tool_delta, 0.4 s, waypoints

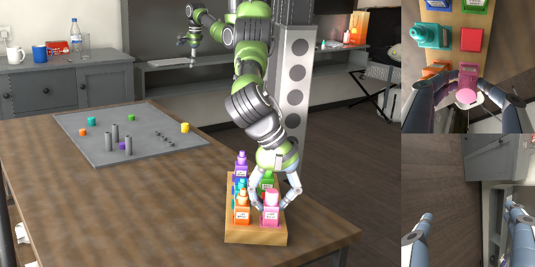R -66 419 2175, -33 77 54, -40 -63 66, 126, tips 0 -75 146, 12 74 147, -12 74 147. L 166 491 848, -3 100 0, 100 3 -9, 28, tips 0 22 144, 12 -23 146, -12 -23 146. Base. Camera 574, 1 36 93, 100 -2 0

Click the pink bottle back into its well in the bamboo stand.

R500499500500500499500 L500500496500500500485t500476490i500522492m500521492 B500500500
